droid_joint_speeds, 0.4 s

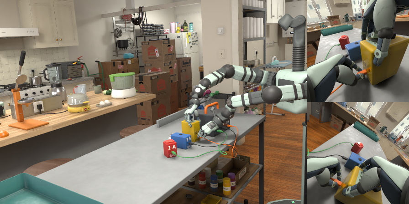R joints 108 16 53 61 24 -22 -44, 663 -52 101, -9 27 -96, 90 43 4, 41, tips 12 -3 104, 13 63 105, 5 38 53, -9 36 53. L joints 93 10 72 79 45 39 17, 636 -31 37, 34 -54 -77, -84 -54 1, 0, tips 12 -32 103, 13 -49 106, 5 -38 53, -9 -36 47. Torso joints 690. Base. Camera 1166 1479 573, -18 -96 -20, -98 19 -7

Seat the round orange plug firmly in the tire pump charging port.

[0.00, 0.00, 0.00, 0.00, 0.00, 0.00, 0.00, 0.68, 0.000, 0.000, 0.000, 0.000, 0.000, 0.000, 0.000, 0.000, 0.000, 0.000, 0.000, 0.000, 0.01, 0.05, -0.03, 0.07, -0.06, 0.02, -0.03, 1.00, 0.000, 0.000, 0.000, 0.000, 0.000, 0.000, 0.000, 0.000, 0.000, 0.000, 0.000, 0.000, 0.000, 0.000, 0.000, 0.000]
